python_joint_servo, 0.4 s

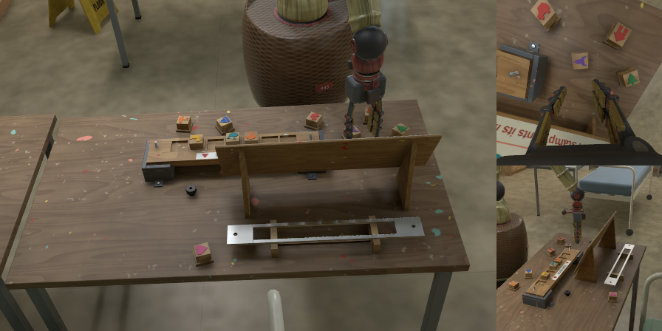R joints 5 3 55 87 0 35 -5, 526 -44 81, 0 0 -100, 0 100 0, 57. Torso joints 257. Base. Camera 1591 -682 1160, -69 20 -70, 35 94 -7
arm.servo_j([0.091, 0.047, 0.967, 1.514, 0.000, 0.614, -0.090])
arm.gripper.move(0.057)
torso.move(0.257)
base.move(0.000, 0.000, 0.000)

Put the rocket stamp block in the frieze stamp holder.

arm.servo_j([0.092, 0.022, 0.984, 1.549, -0.001, 0.587, -0.095])
arm.gripper.move(0.056)
